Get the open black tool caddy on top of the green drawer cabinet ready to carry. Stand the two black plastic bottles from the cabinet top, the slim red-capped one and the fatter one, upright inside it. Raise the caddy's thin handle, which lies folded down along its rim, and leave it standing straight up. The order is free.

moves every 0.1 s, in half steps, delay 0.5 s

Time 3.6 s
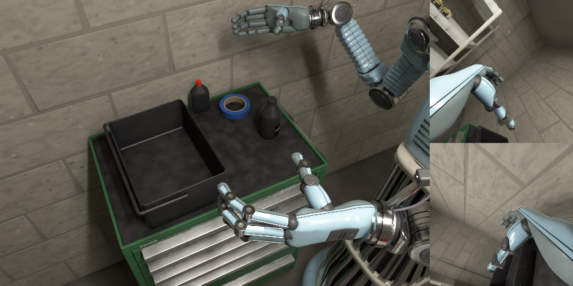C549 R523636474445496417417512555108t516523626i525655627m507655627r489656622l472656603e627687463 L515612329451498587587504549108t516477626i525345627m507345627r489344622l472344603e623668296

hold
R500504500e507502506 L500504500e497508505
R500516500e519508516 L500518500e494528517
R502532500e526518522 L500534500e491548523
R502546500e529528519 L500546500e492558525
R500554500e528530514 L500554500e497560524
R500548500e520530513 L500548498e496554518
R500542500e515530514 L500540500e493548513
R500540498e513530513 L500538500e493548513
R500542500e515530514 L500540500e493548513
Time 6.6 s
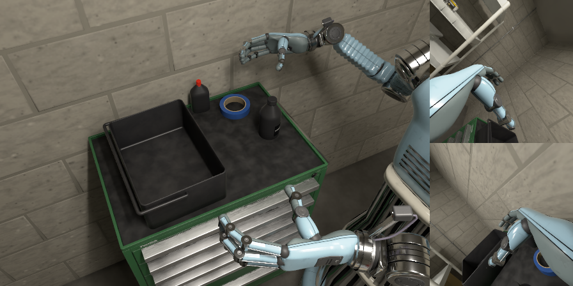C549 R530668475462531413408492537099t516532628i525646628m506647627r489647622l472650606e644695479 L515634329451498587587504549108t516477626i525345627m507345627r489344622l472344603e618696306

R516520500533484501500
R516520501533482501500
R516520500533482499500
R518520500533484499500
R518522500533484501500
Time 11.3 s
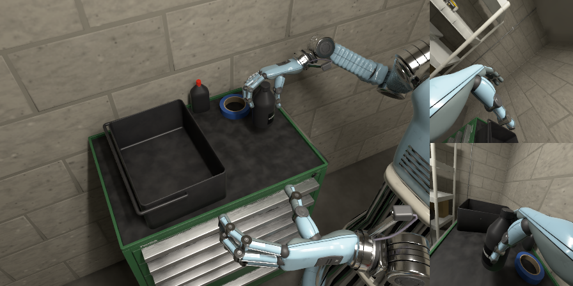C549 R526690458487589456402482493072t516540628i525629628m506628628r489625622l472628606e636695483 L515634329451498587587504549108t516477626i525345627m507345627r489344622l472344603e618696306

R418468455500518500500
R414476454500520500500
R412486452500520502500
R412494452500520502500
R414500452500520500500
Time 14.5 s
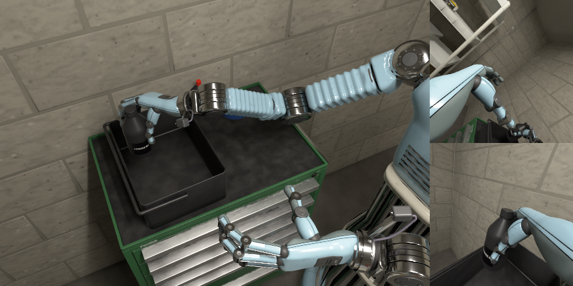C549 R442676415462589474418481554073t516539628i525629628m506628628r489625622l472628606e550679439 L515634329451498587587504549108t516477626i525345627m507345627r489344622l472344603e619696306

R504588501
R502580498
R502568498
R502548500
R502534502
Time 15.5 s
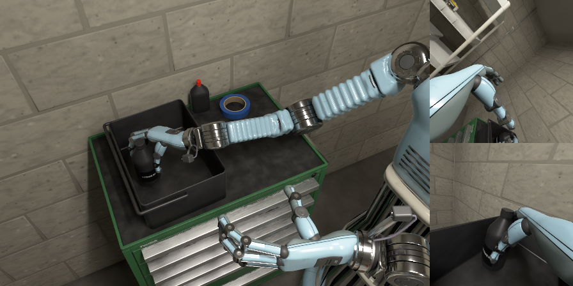C549 R442709415462588473418481554073t517540628i525629628m506628628r489625622l472628606e559691438 L515634329451498587587504549108t516477626i525345627m507345627r489344622l472344603e618696306

Rt500496499i500505500m500505500r500506500l500506500
Rt500492501i500513500m500515500r500515499l501515501
Rt499488497m500512499r500513500
Rt500497500i500506499r500511500
Rt500502501l500503500
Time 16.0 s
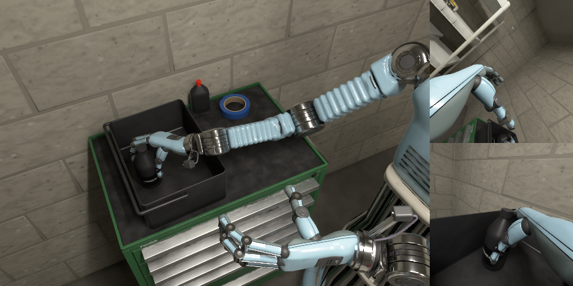C549 R442713415462588473418481554077t517537628i525631628m506630628r489626622l472629606e560692438 L515634329451498587587504549108t516477626i525345627m507345627r489344622l472344603e619696306

Rt500507500l499503499
Rr500501500
hold
hold
Rt500501500
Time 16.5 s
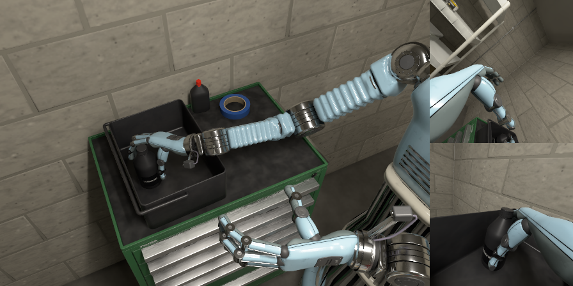C549 R442714415462588473418481554097t517530628i525643627m506643627r489643622l473645607e560692438 L515634329451498587587504549108t516477626i525345627m507345627r489344622l472344603e618696306

hold
R500498502
hold
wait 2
R503476503
R503452503
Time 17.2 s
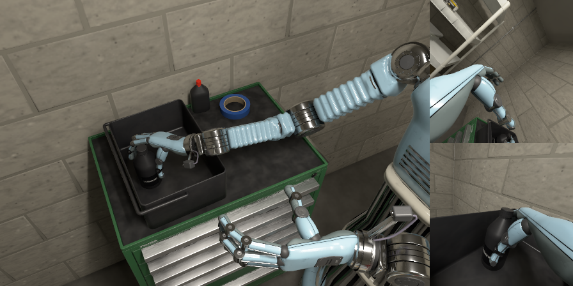C549 R442713415462588473418481554092t516535627i525643627m506643627r489644622l472647606e560692438 L515634329451498587587504549108t516477626i525345627m507345627r489344622l472344603e618696306

R505428505e486482515
R509412506502500498500e482476517
R512400509504498499500e480474518
R518404518504496499500t500499500i500501500m500501500r500501500l500501500e484476525
R527430537513488497500
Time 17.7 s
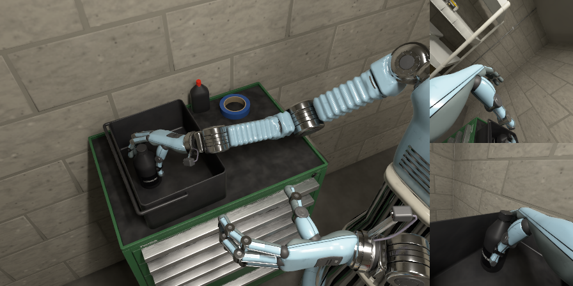C549 R443707416462588473418481555092t516535627i525643627m506643627r489644622l472647606e559691439 L515634329451498587587504549108t516477626i525345627m507345627r489344622l472344603e618696306

R535462553524480493500
R540484562528478492500i500501500
R540494562528478492500
R538498560528476492500
R538500560528476492500
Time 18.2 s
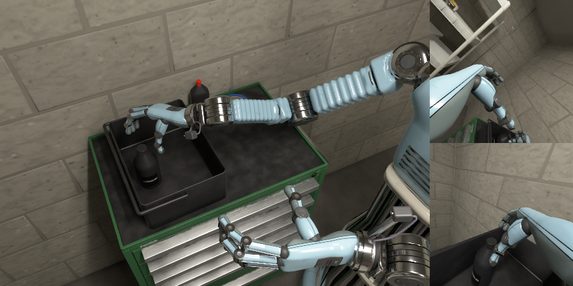C549 R448684422465591478415478548093t516534627i525644627m506644627r489644622l472648606e556685446 L515634329451498587587504549108t516477626i525345627m507345627r489344622l472344603e618696306

R540502562528478492500
R540504562528478492500
R538508560528478492500
R538510560529478490500
R538512560528478492500e547460566
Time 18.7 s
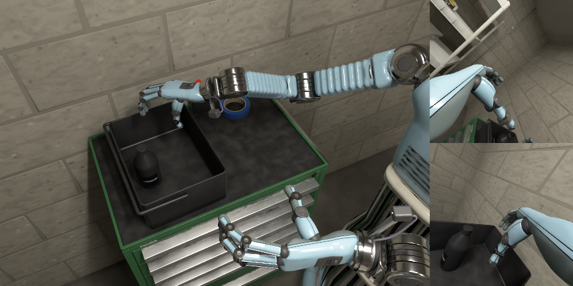C549 R458683438473596496406475524094t516534627i525644627m506644627r489645622l472648606e564682467 L515634329451498587587504549108t516477626i525345627m507345627r489344622l472344603e618696306

R538516560528478492500
R540520558528478492500
R540522560528480492500
R540522560528480492500
R539522558528478492500
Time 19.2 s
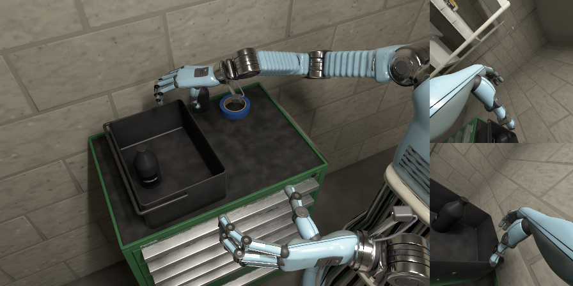C549 R470686457479596520402480494094t516534627i525644627m506644627r489645622l472648606e576674486 L515634329451498587587504549108t516477626i525345627m507345627r489344622l472344603e619696306

R537524555528480492500
R534522550524482493500
R526516539517486496500
R519510527513490497500
R509506514
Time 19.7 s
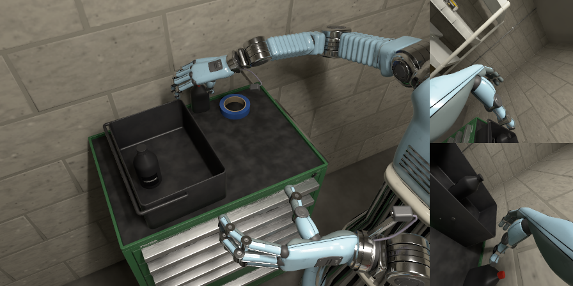C549 R480691472480590539404491472094t516534627i525644627m506644627r489645622l472648606e591664499 L515634329451498587587504549108t516477626i525345627m507345627r489344622l472344603e619696306

R503502503502500498500
R500500500
hold
R500502502
R498518510500498500500
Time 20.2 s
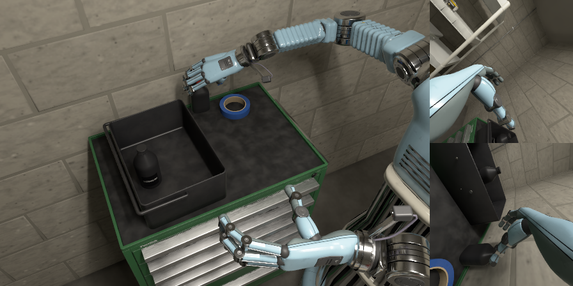C549 R486695482478584550408500460094t516534627i525644627m506644627r489645622l472648606e599658504 L515634329451498587587504549108t516477626i525345627m507345627r489344622l472344603e619696306

R491538521
R486560534500496500500
R483570541500496500500t500504500i500495500m500495500r500495500l500495500
R483570539500496500500
R486562536t500510501i500490500m500490500r500491500l500490500
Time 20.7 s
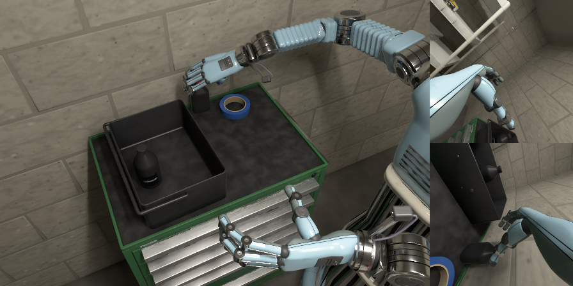C549 R485698483478584550409500459094t516534627i525644627m506644627r489645622l472648606e599658504 L515634329451498587587504549108t516477626i525345627m507345627r489344622l472344603e619696306

R488550528t500512501i500488500m500487500r500488500l500488500
R491536521t500512500i500488500m500488500r500488500l500488500
R495518511t500504500i500488500m500499500r500488500l500488500
Ri500499501m500499501r500499500l500498500
Rt500506501i499496501m500497501r500499500
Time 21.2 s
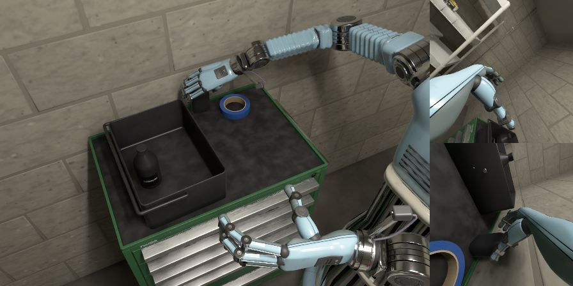C549 R481716494477584549410501457078t517542627i525636627m506636627r489637622l472638606e597663502 L515634329451498587587504549108t516477626i525345627m507345627r489344622l472344603e618696306

R501512506t500510501i499494501m500495500r500499500
Rm500496500
Rm500496500
R499508506
R500498508498500498500
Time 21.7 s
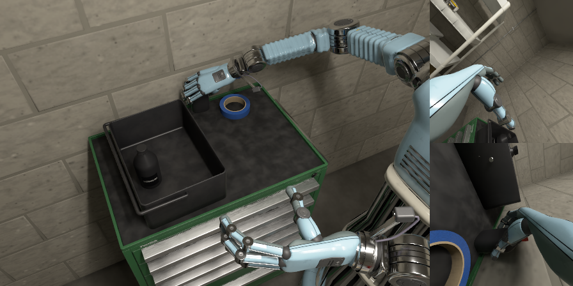C549 R480718495476584549410500457069t516546628i525631627m506632627r489629622l472629606e596664501 L515634329451498587587504549108t516477626i525345627m507345627r489344622l472344603e619696306

R498480510
R494448501500502498500
R489416483502504500500
R483404464500508500500
R477404454500512500500
R472406451500514500500
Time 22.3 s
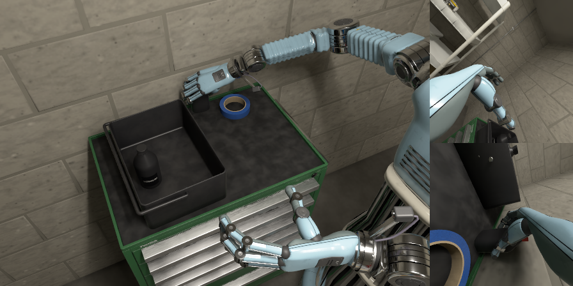C549 R479717496477584548410500457067t517548629i525631627m506632627r488629622l472629606e596662502 L515634329451498587587504549108t516477626i525345627m507345627r489344622l472344603e618696306

R472410449500516500500
R470418440500516500500
R466426433502518500500
R459438425502520500500
R454450420500522502500
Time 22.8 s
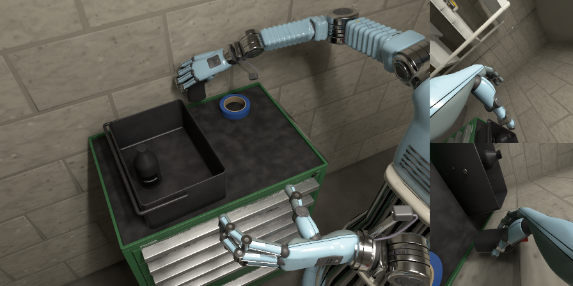C549 R474693488482584551406501465066t517548629i525631628m506632628r488629622l472629606e589654502 L515634329451498587587504549108t516477626i525345627m507345627r489344622l472344603e618696306

R451466414500524502500
R451478407500524502500
R452488410500522502500
R458496419500520502500
R469498438500514502500
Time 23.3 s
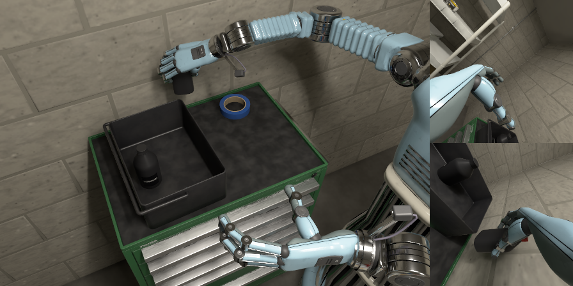C549 R465676470492584554401501483066t517548629i525631628m506632628r488629622l472629606e569650490 L515634329451498587587504549108t516477626i525345627m507345627r489344622l472344603e618696306

R479498456502508502500
R490498479502504502500
hold
hold
hold
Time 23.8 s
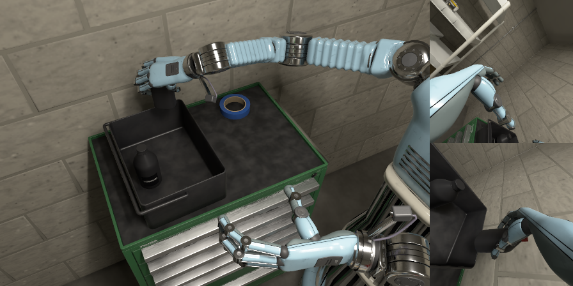C549 R453674448503584554400501504066t517548629i525631628m506632628r488629622l472629606e548654465 L515634329451498587587504549108t516477626i525345627m507345627r489344622l472344603e619696306

R502520498
R502544498500500500500
R500570498
R500586500
R502598498
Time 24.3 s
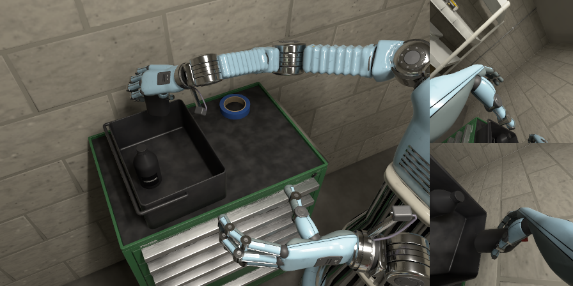C549 R452674446503584554400500506066t517548629i525631628m506632628r488629622l472629606e547655462 L515634329451498587587504549108t516477626i525345627m507345627r489344622l472344603e618696306

R502600500
R502596498
R502586498
R502566498
R502546498
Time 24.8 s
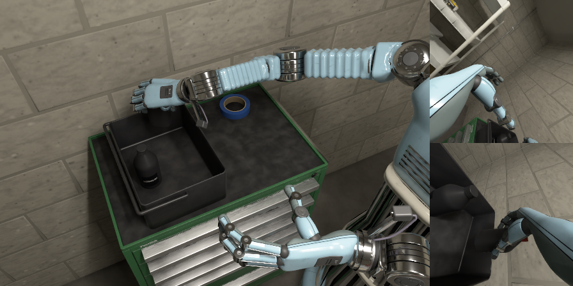C549 R452691446504584554400500506066t517548629i525631628m506632628r488629622l472629606e550664462 L515634329451498587587504549108t516477626i525345627m507345627r489344622l472344603e618696306

R502532500
R502526500t499505500i499495500
R502514500498502500500t500502500i500498500m500499500r500499500
Rt500499500i500501500m500501500r500501500l500501500
Rt501497500i500503500m500503500r500504500l500504500
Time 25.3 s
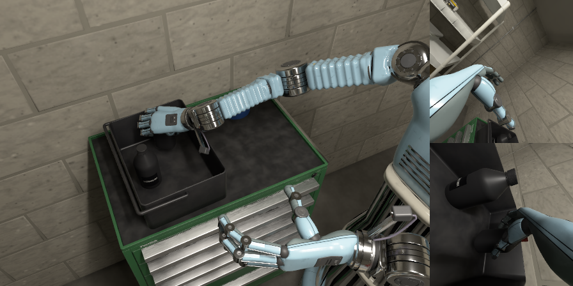C549 R452715445504584554400500506066t517548629i525631628m506632628r488629622l472629606e552673459 L515634329451498587587504549108t516477626i525345627m507345627r489344622l472344603e618696306

R502510502500500498500t501495500i500505500m500505500r500506500l500505500
Rt500490499i500510500m500509500r500512500l501511501
Rt500489498i500508500m500507500r500509500
Rt499495499i500504500m500503500
R500498500l500504499
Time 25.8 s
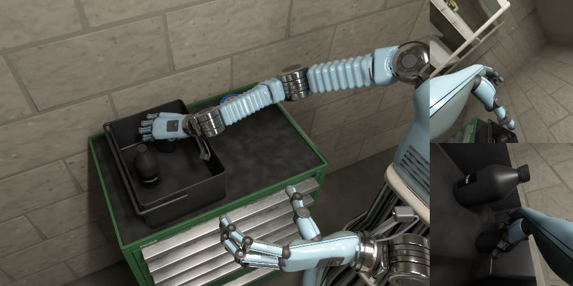C549 R452717445503584554400500507070t516546628i525632627m506633627r488630622l472630606e553674458 L515634329451498587587504549108t516477626i525345627m507345627r489344622l472344603e619696306

Rl499503499
hold
hold
R500480498e496486509 L492516508498500498500
R501458496 L480536518495500495500
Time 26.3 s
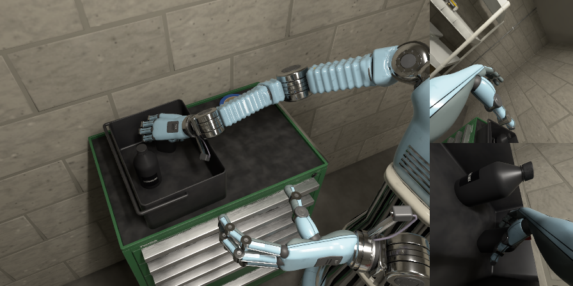C549 R452719446504584554400501507089t516536627i525642628m506641627r488642622l473645606e553674458 L515634329451498587587504549108t516477626i525345627m507345627r489344622l472344603e618696306

R499434496 L467556528493498492500
R499420494500500500500 L460570534492498490500
R500408490 L456578540492498490500
R505406489 L454582541490498490500e497502514
R521408498498498500500 L452586543490498488500e493496505
R544420512496494501500 L452584541490498488500e487492501
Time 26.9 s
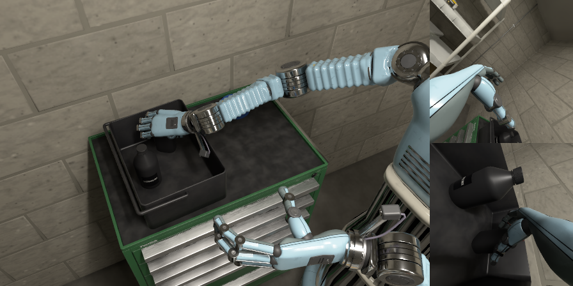C549 R452710445504584554400500506089t516536627i525642628m506641627r488642622l472645606e551670460 L511642332451502587587503549108t516477626i525345627m507345627r489344622l472344603e618698309

R567444531492492500500 L452584543490498488500e481494510
R580462546490492498500 L452582543490498488500e476488507
R585472550490492498500 L452584543490498488500e471482502
R586474548490492498500 L452582541490498488500e466478505
R581476542492492498500 L453584539490496488500e463480520
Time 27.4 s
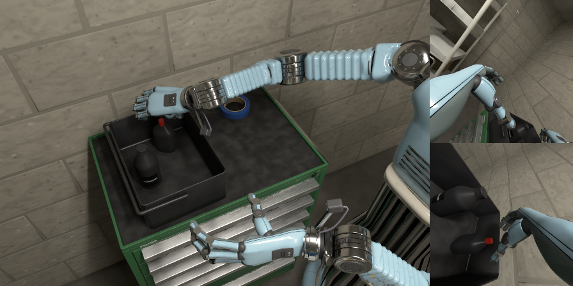C549 R458685444501585552400499503089t516536627i525642628m506641627r488642622l472645606e551662466 L496667344451516585586498550108t516477626i525345627m507345627r489344622l472344603e616699313

R570478536492492498500 L451582538488496487500
R553484528495494497500 L453578539490498488500
R536488520497498497500 L458570534492498490500
R520494511 L468554526493498492500
R507498504498500500500 L478538518495498495500
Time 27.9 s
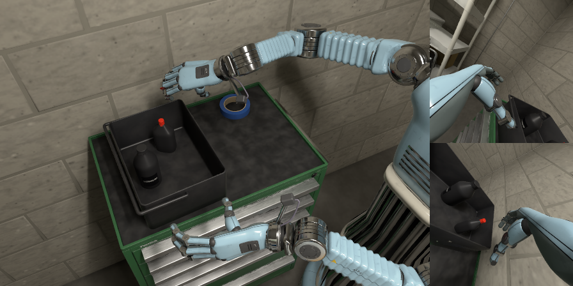C549 R478678456497589545400499495089t516536627i525642628m506641627r488642622l472645606e569655490 L484689355452528583585493552108t516477626i525345627m507345627r489344622l472344603e608694316

R502500500 L490518508497498495500
L498504502498498498500
hold
hold
L500500498
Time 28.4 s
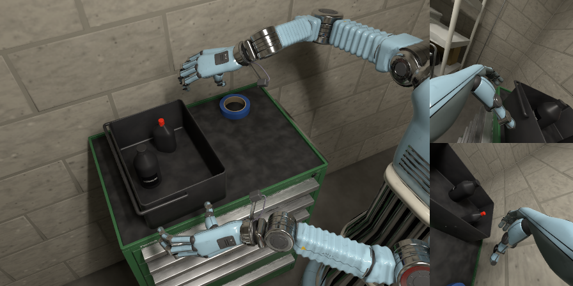C549 R487675460496591542400499492089t516536627i525642628m506641627r488642622l472645606e578652496 L474706364454537581584490553108t516477626i525345627m507345627r489344622l472344603e600691327

hold
Lt505497501i500497499m500499500
Lt532477501i501486493m500491499r500496499
Lt558445486i502473485m499466491r498484495l497495496
Lt556420459i503463473m498452480r495466484l492492492
Lt518412439i503471473m498458475r494465479l487486483
Lt483434448i501485483m499476478r494472476l487485480
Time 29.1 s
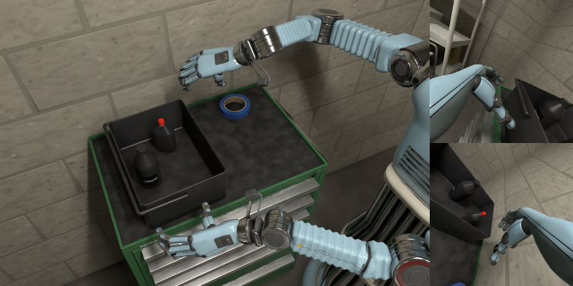C549 R487675460496591542400500492089t516536627i525642628m506641627r488642622l472645606e578652496 L474707364454538580584490554108t520475627i525343627m507344627r489344622l472344603e600691328

Li501491487m500489487r496484482l491488482
Lt484489494i501496495m500497496l495492486
Lt495501506i502506509m500529527r500508509l498496494
Lt493508515i503516521m500602539r504566542l503525523
Lt486514519i502528530m501641491r509627520l515582531
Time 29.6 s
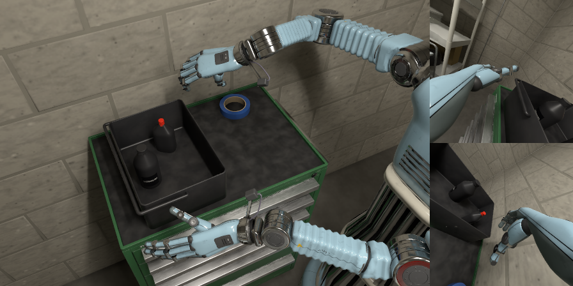C549 R487675460496591542400500492089t516536627i525642628m506641627r488642622l472645606e578652496 L474707364454538580584490554056t569366565i529301595m505288600r481300596l459330587e599691328

Lt477516516i502522521m501611446r509626461l522610490
Li501514512m501547442r508574435l515582450
Lt489505502i500510507l509531450
Lt497503501m500502491l503504480
Lt499501500m500500493l501500493
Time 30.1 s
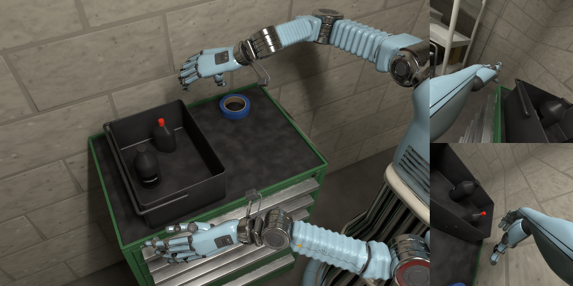C549 R487675460496591542400500492089t516536627i525642628m506641627r488642622l472645606e578652496 L474707364454538580584490553000t553369576i532314612m505391633r483368632l463360610e600691328

L498504508t499501501r500500497l501500497
L491514523m500500497e489494520
L484520535m500500499r500500497l501500498e481486529
L480522543e476482536
L483518539r499499498e476480534
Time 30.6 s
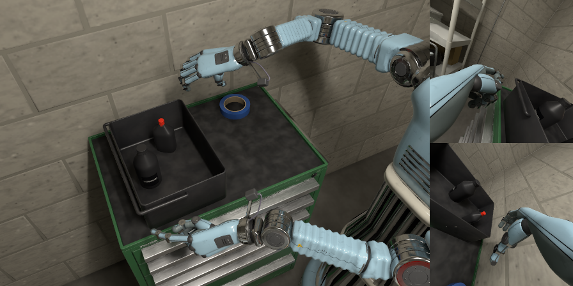C549 R487675460496591542400500492089t516536627i525642628m506641627r488642622l472645606e578652496 L474707364454538580584490554000t535381585i532333627m506438571r491442567l479443559e600691328

L486510534e480480526
L488500526e484480519
L490490518e485482513
L493480513e489484502
L499474506e491486486
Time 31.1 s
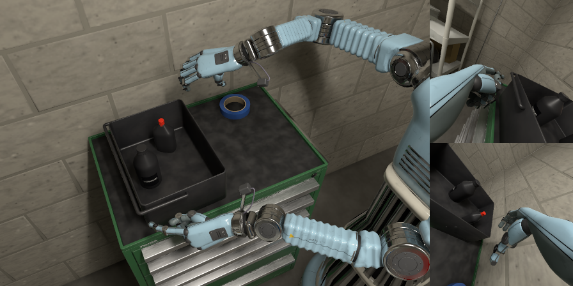C549 R487675460496591542400500492089t516536627i525642628m506641627r488642622l472645606e578652496 L469712374454538580584490553000t534381585i532333627m506437569r491442563l479442556e595687335

L502464500e491486474
L504458501e491484467
L503454505e492484472
L506454511e492486482
L508450520e494488490
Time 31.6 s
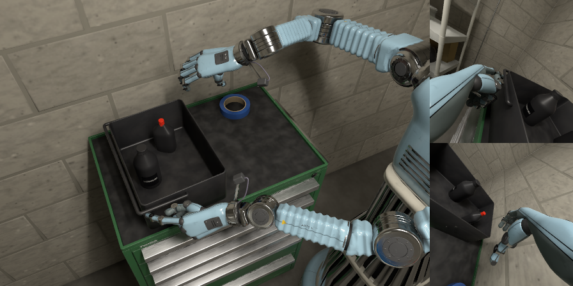C549 R487675460496591542400500492089t516536627i525642628m506641627r488642622l472645606e578652496 L467708377453538580584490554000t534381585i532333627m506437569r490442563l479442556e591682337

L513446525e495490493
L521448525e500498492
L530450523e503502486
L538454523e507506485
R500498498 L544458522i501500501e509510488
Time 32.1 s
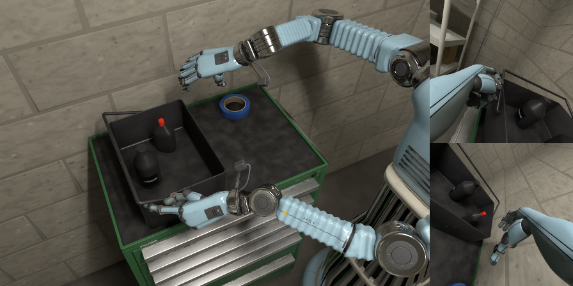C549 R487675460496591542400500492089t516536627i525642628m506641627r488642622l472645606e578652496 L469695381453538580584490554000t534381585i532333627m506437569r490442563l479442556e589679331

L543466520e510512490
L539476519i500501501e510512494
L533484518i500499500e509510498
L528490514i500499499e506508499
L522492511i500501500e504508499
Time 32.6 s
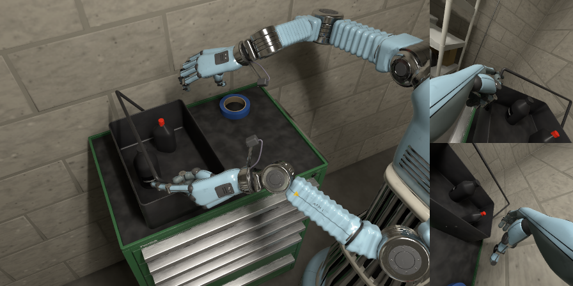C549 R487675460496591542400500492089t516536627i525642628m506641627r488642622l472645606e578652496 L477684386453538580584490554000t534381585i532333627m506437569r490442563l479442556e590680328

L517494508e504506499
L511496505e504504499
Le502502500
R502500500
hold
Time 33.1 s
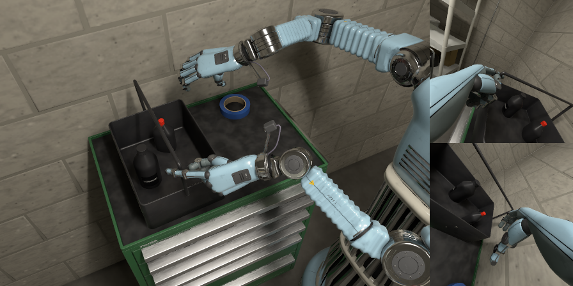C549 R487675460496591542400500492089t516536627i525642628m506641627r488642622l472645606e578652496 L486679391453538580584490554000t534381585i532333627m506437569r490442563l479442556e592682327

hold
L496500483
L491500465
L497496448
L506490436e513496450
L512482425e518492438
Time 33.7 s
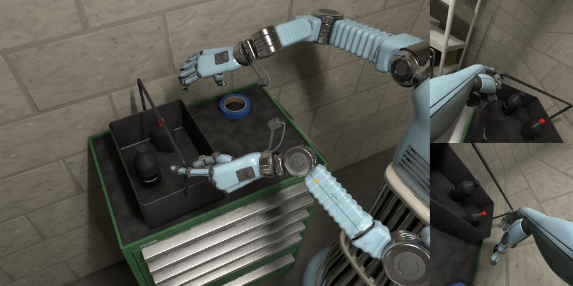C549 R487675460496591542400500492089t516536627i525642628m506641627r488642622l472645606e578652496 L487679391454538580584490554000t534381585i532334627m506437569r490442563l479442556e593683327

L516470419e519486434
L515466421e518482438
L511466431e516482448
L507472448e511484461
L505482466e508488473
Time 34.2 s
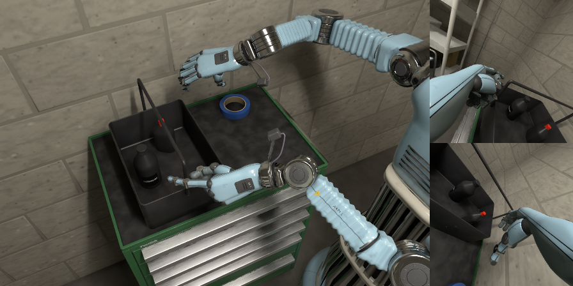C549 R487675460496591542400500492089t516536627i525642628m506641627r488642622l472645606e578652496 L486678379454538580584490554000t534381585i532334627m506437569r490442563l479442556e596682317

L502490482e505492487
Le501498496
hold
hold
R500498498
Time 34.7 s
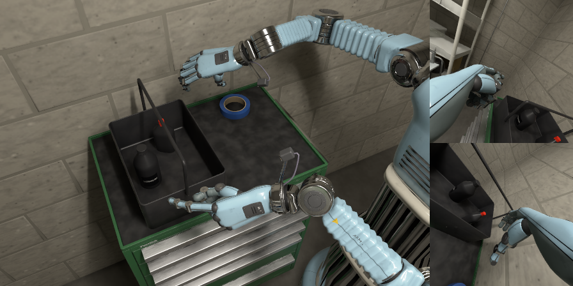C549 R487675460496591542400500492089t516536627i525642628m506641627r488642622l472645606e578652496 L489670361454538580584490554000t534381585i532334627m506437569r490442563l479442556e600678304

hold
hold
hold
hold
hold
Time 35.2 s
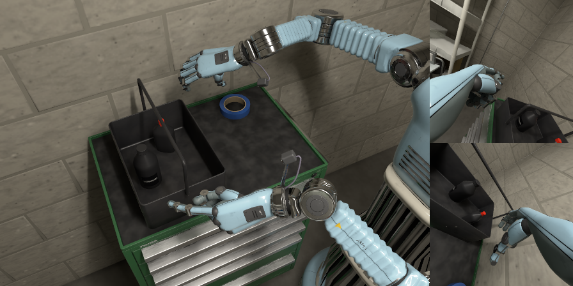C549 R487675460496591542400500492089t516536627i525642628m506641627r488642622l472645606e578652496 L489669360454538580584490554000t534381585i532334627m506437569r490442563l479442556e600677303

hold
hold
hold
hold
hold
